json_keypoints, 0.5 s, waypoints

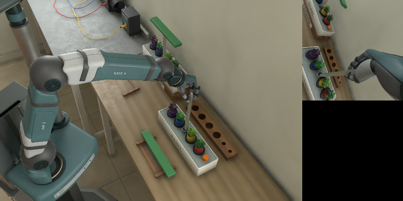R 363 498 294, 33 -5 -94, 12 99 -1, 9, tips 16 34 124, 21 58 125, 4 58 125. Base. Camera 661 -203 1154, -37 54 -76, 82 57 0
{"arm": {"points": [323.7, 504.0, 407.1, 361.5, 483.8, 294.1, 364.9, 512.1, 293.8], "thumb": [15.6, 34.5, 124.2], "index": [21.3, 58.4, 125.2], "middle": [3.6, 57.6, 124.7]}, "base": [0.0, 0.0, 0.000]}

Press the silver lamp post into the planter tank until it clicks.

{"arm": {"points": [323.4, 503.9, 407.9, 361.8, 487.8, 295.0, 364.2, 507.7, 294.7], "thumb": [16.4, 43.1, 121.9], "index": [20.4, 52.6, 123.3], "middle": [3.9, 54.9, 123.5]}}
